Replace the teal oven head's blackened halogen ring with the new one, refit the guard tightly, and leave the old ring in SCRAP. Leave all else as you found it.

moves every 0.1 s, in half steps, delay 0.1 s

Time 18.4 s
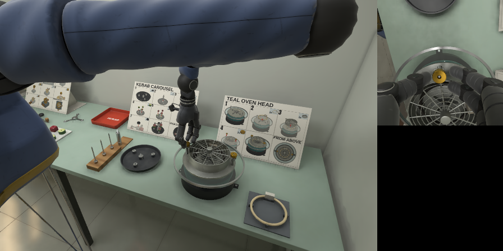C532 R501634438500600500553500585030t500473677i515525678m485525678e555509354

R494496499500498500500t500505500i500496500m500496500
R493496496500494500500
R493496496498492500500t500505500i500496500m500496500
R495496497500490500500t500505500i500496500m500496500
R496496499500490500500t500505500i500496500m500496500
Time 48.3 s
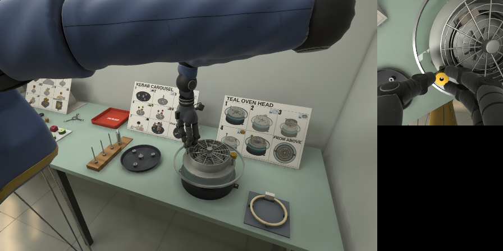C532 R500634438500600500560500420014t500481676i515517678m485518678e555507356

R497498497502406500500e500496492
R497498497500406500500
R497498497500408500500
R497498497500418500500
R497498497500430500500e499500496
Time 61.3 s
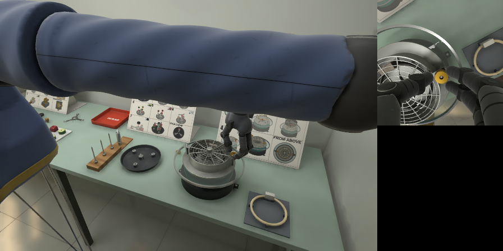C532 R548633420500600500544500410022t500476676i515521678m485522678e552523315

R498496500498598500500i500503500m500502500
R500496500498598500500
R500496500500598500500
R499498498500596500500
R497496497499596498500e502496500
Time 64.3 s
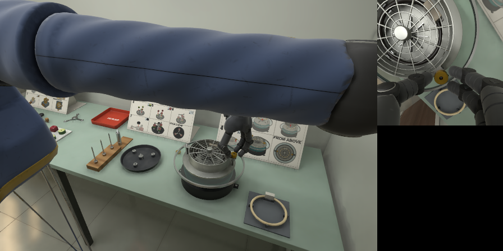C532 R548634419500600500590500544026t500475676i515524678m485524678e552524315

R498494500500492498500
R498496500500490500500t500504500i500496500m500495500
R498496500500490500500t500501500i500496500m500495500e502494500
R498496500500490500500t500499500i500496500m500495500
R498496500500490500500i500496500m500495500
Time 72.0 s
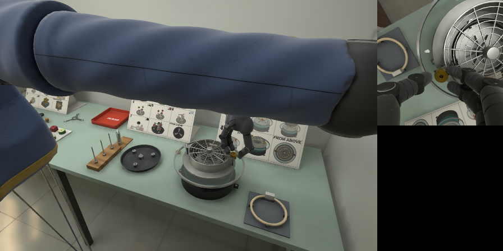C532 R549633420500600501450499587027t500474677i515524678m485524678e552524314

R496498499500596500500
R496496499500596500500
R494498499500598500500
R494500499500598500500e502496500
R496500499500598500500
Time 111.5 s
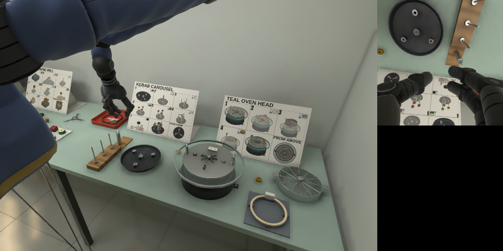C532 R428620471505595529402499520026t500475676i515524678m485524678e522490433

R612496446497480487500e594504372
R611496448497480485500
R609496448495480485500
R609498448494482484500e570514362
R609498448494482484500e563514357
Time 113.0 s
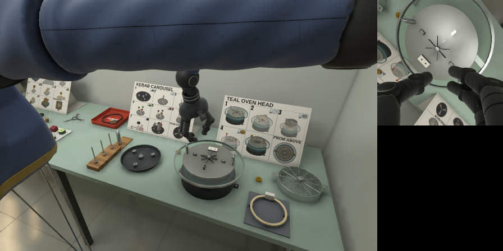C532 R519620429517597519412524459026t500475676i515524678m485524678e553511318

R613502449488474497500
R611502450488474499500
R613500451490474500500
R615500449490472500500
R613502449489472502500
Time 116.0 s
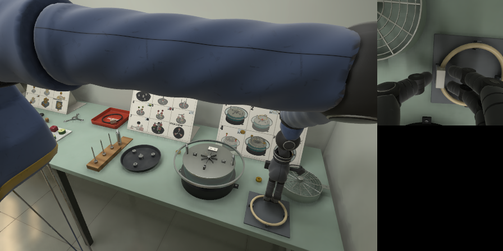C532 R586670399500600500466500406026t500475676i515524678m485524678e552520315

R496496499
hold
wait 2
Rt500505500i500495500m500495500
hold
Rt500505500i500495500m500495500
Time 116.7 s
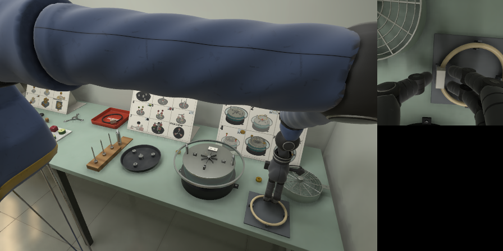C532 R586670399500600500466500406022t500477676i515522678m485522678e552520315

Rt500505500i500495500m500495500
Rt500505500i500495500m500495500
Rt500505500i500495500m500495500
Rt500504499i500497499m500497499
R498498500t500511495i500491496m500491496
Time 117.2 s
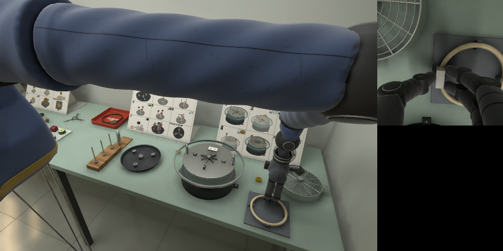C532 R586670399500600500466500406012t500482677i515517679m485517679e552520315

Rt500519490i500485493m500486493
Rt500520490i500484493m500484493
Rt500520490i500483493m500484493
R496496499t500520491m500484494
R496494499
R496488499e500508502
R498472500e496510491
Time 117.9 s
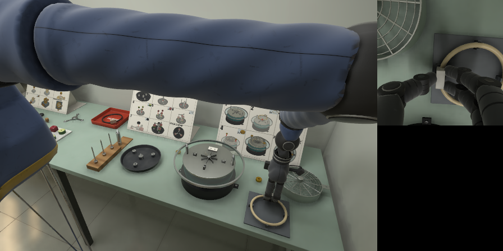C532 R586670399500600500466500406010t500484676i515516678m485516678e552520315

R498452500e496504483
R496428499
R496410499
R498392500
R496382501
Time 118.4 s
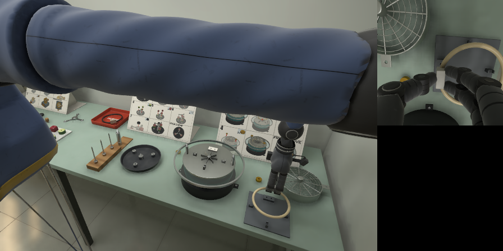C532 R586653399501600501466501406010t500484676i515516678m485516678e549520304

R491376504
R481380512
R458400531
R432424552
R414454566496500501500
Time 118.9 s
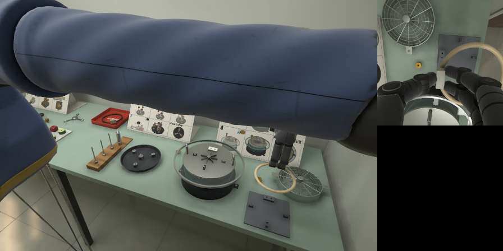C532 R580624403501600502465502406010t500484676i515516678m485516678e548518302

R405480572
R405494570
R413496563
R412496565
R406498568
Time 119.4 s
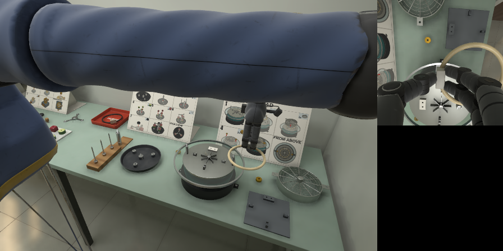C532 R557621422501600500465500406010t500484676i515516678m485516678e553516318

R401496571
R402496573
R415512564
R431536549
R456554529
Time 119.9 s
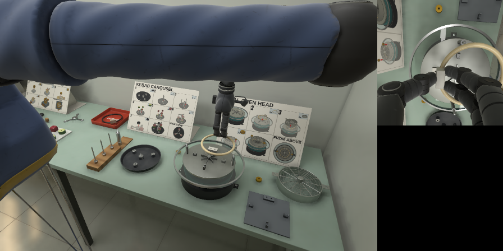C532 R534623441501600500465500406010t500484676i515516678m485516678e555515340

R479558511
R494550501
R499538498
R497520497
R497506497
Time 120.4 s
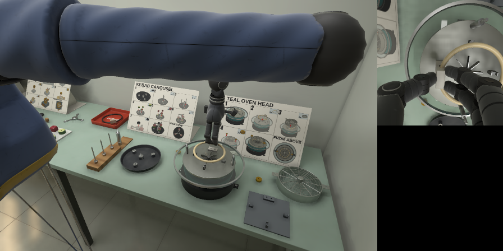C532 R530637444500600500465500406010t500484676i515516678m485516678e556519344

hold
hold
hold
hold
hold
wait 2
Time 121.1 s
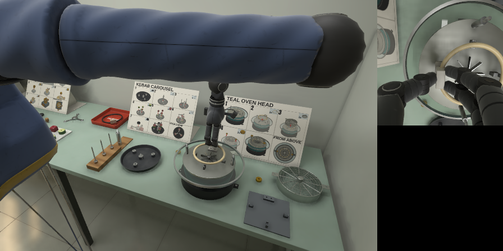C532 R530637444500600500465500406010t500484676i515516678m485516678e556519344

hold
R500498500496500501500
R500500500493502502500
R500504500
R498506500
R496508499
R497508497
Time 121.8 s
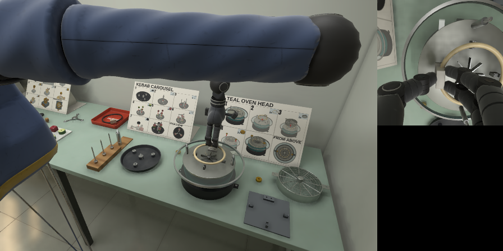C532 R531639444499600497464497407010t500484676i515516678m485516678e556520347

R497508497
R498508500
R498508500
R496508499
R496508499
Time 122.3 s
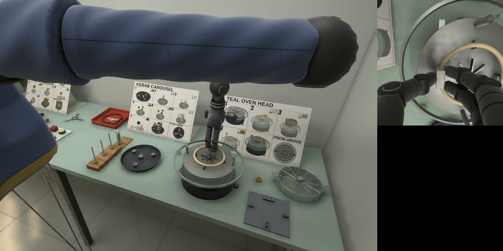C532 R530642444499600497465497407010t500484676i515516678m485516678e555521347

R498508500
R498512500
R498496500
hold
hold
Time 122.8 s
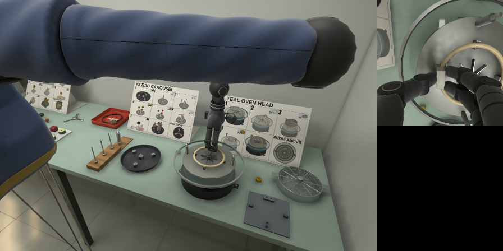C532 R531642444499600497465497407009t500484676i515516678m485516678e555521347

R497496497
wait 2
Rt500512495i500490496m500490496
Rt500502499i500498499m500498499
Rt500499500i500501500m500501500
Rt500498500i500502500m500502500
Rt500497500i500503500m500503500
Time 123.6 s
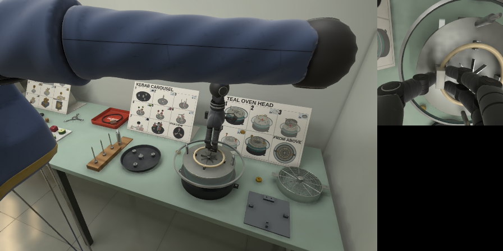C532 R531642444499600497464497407014t500482676i515518678m485518678e555521347

Rt500494500i500506500m500506500
Rt500493500m500506500
hold
hold
hold
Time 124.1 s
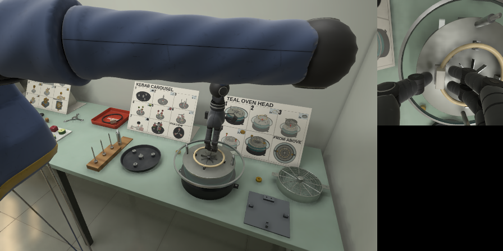C532 R531643444499600497465497407028t500474676i515524678m485525678e555521347

hold
R498496500
R498486500
R499466498
R503442497
R514420493
R538420487502500499500
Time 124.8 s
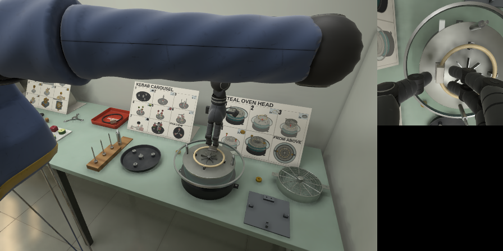C532 R532632443499600498465497407028t500474676i515524678m485525678e556518344

R577448477
R606480470e501492455
R619498469
R619502469
R617502468
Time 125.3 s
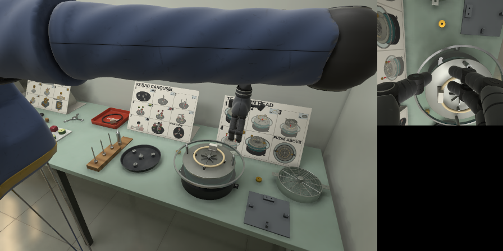C532 R559626436498600498465498407028t500474676i515524678m485525678e555517332

R617500466
R617500466503500497500
R617500466
R617500466
R617504468e501498515
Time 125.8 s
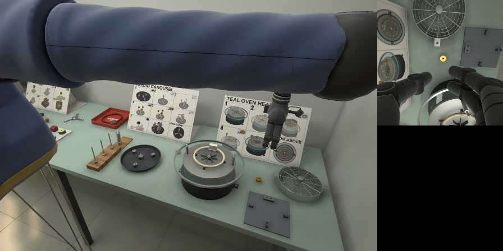C532 R591627427498600499465499406028t500474676i515524678m485525678e554518328

R619508469501500496500e502496525
R612514471
R599530472
R577546477501500496500
R549556485
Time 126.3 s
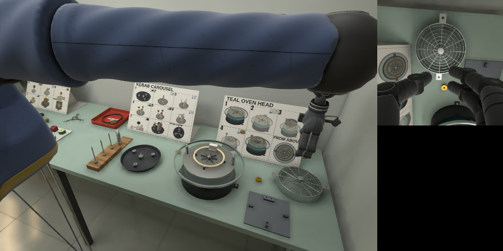C532 R618633419498600500465499406028t500474676i515524678m485525678e555518334

R527554490
R509544496
R499530498
R494514499
hold
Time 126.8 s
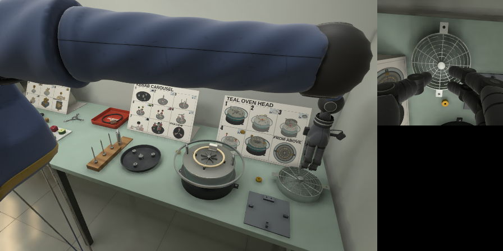C532 R623645418500600500465500406028t500474676i515524678m485525678e555522339

hold
hold
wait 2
R496496501
hold
hold
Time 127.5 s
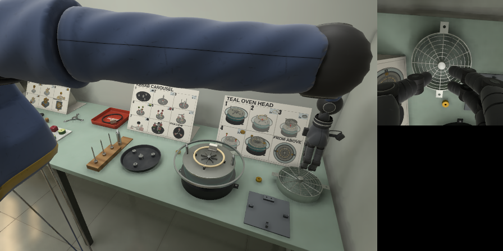C532 R623645418500600500465500406028t500474676i515524678m485525678e555522339

hold
R497514497
R497536495
R497552495
R497558495e497522530
R495554497
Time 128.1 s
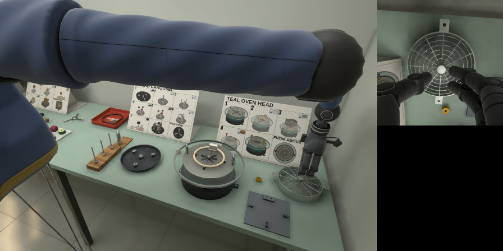C532 R623654418500600500465500406028t500474676i515524678m485525678e555525341

R497546497
R497534495
R497522497
R496508499
hold
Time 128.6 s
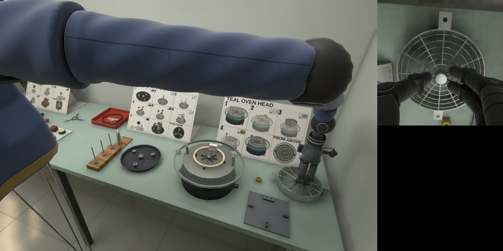C532 R623665417500600500465500406028t500474676i515524678m485525678e555529345

hold
R496498499t500503500i500496500m500496500
R496498501502502499500t500504500i500495500m500495500
Rm500495500
Rt500504500i500495500m500495500
R496498501500500500500t500504500i500495500m500495500
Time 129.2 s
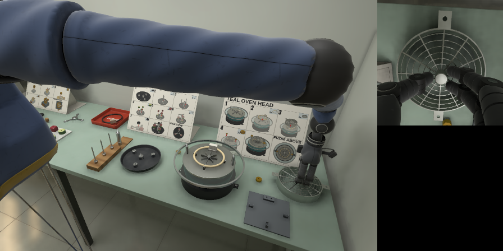C532 R623665417500600501464501407019t500478676i515520678m485520678e555529344

Rm500495500
Rt500501500i500495500m500495500
Rt500499500i500500499m500494500
Ri500501500
R498498500t500504499i500497499m500498499
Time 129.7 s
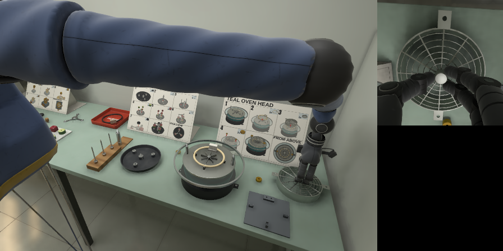C532 R623665417500600500464500407014t500479677i515517678m485515679e555529345

Rt500511496i500491497m500494497
Rt500517493i500487495m500490495
R496494499t500517493i500487495m500487495
R496488499
R496472499
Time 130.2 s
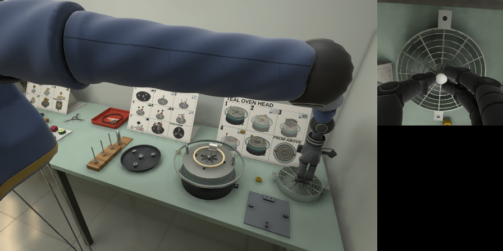C532 R623665418500600500464500407010t500481676i515515677m485514678e555529344

R496450499
R497426497
R497406497
R494390499
R492380498
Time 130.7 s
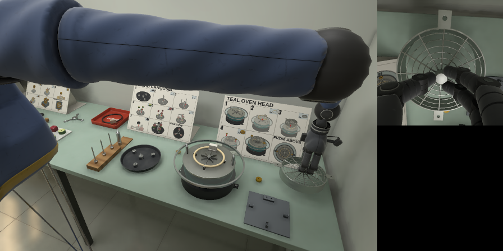C532 R623648417501600501464501407010t500481676i515515677m485514678e555524338

R479378501e501466486
R460384503
R432400508
R406424506
R389454510
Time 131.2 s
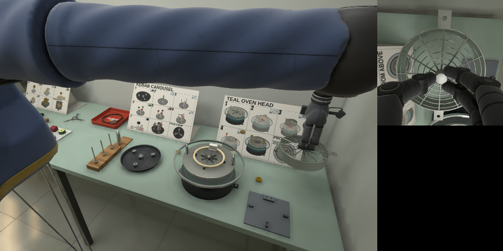C532 R610618419502600501464502407010t500481676i515515677m485514678e554515325

R380474512
R374488511
R372492511
R372492512
R374490513
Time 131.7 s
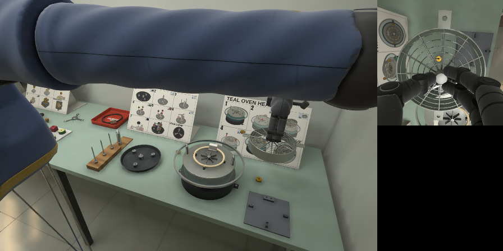C532 R581615422502600501464502407010t500481676i515515677m485514678e553516318

R374490513
R374492513
R372492512
R372492511
R374492511
